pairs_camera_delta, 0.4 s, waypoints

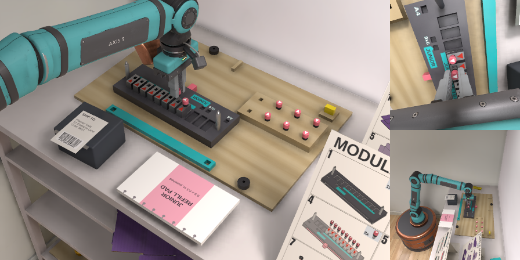R -42 -97 1375, 1 71 71, -61 57 -56, 14. Camera 1820, -1 -70 -71

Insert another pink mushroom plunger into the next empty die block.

position x=+0 y=+12 z=+12 grip=-5
